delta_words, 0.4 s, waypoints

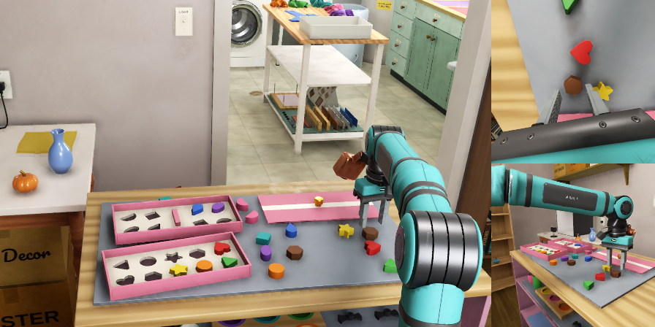R 365 794 1320, 0 100 1, -94 0 -34, 46. Base. Camera 852, 2 44 90, 100 -4 0

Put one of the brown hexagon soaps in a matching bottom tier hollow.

R down 28 cw 1 B500500500
